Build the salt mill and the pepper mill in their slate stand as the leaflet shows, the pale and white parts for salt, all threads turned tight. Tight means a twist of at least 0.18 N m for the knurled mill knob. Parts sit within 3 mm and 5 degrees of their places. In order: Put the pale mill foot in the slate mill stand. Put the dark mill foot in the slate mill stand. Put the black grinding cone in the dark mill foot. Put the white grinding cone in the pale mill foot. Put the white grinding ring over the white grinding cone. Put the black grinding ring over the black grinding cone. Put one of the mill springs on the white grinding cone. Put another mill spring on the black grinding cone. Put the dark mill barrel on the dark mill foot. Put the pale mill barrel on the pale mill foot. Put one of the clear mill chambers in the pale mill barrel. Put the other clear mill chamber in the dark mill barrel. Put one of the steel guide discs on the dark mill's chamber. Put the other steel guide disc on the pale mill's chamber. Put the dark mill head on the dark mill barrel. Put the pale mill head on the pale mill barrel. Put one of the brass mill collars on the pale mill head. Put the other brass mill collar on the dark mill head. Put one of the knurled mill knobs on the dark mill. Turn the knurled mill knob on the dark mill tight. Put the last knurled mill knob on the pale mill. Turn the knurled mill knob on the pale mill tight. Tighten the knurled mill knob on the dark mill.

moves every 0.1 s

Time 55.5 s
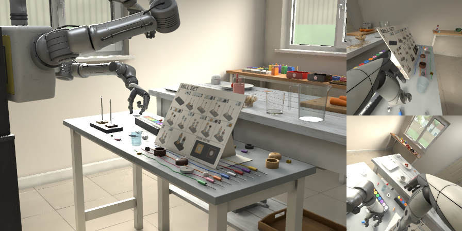C512 R461510728500600500569500573103t509490633i525612635m507613635r489613631e491489644 L457596725481584449406499533018t515474634i517426636m507453580r489456572e360554788

L513507444502485498500
L514511445502485499500
L515515447502485499500
L515521448502484499500
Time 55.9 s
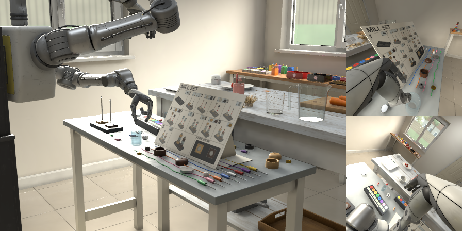C512 R461510728500600500569500573103t509490633i525612635m507613635r489613631e491489644 L465600699494586449400499509018t515473634i517425636m507453580r489456572e368565776

L514525453503483499500
L509527465503484499500
L505525479503487499500
L501517490502492499500
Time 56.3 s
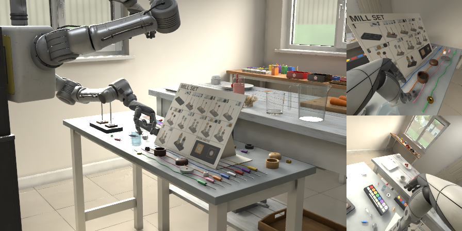C512 R462510728500600500569500573103t509490633i525612635m507613635r489613631e491489644 L470611685505588452401499488018t515473634i517425636m507453580r489456572e371580758

L499508495
L499503498
L499501499500499500500
hold
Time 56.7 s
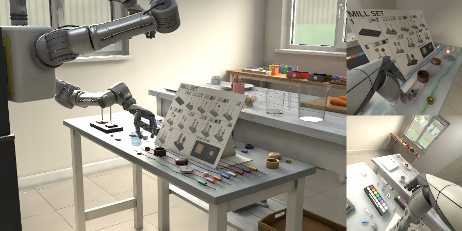C512 R461510728500600500569500573103t509490633i525612635m507613635r489613631e491489644 L471613684507588453401500484018t515473634i517425636m507453580r489456572e370582756

hold
hold
L500505494
L501512488
